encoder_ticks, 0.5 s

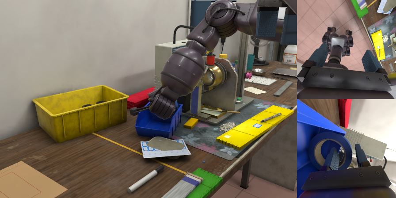R joints 102 65 -126 83 50 -98 31, 663 -561 99, -3 -98 -22, 46 -20 87, 45. L joints 113 30 -50 109 -77 112 -73, 482 -72 403, 0 0 -100, 0 -100 0, 94. Torso joints 155. Camera 761 461 468, -5 -94 -34, -100 6 0
3207,2786,613,2994,2620,933,2401,45,3333,2386,1481,3292,1168,3319,1219,94,155

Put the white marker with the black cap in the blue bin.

3276,2800,665,3100,2700,899,2381,45,3335,2385,1482,3292,1169,3320,1222,94,155
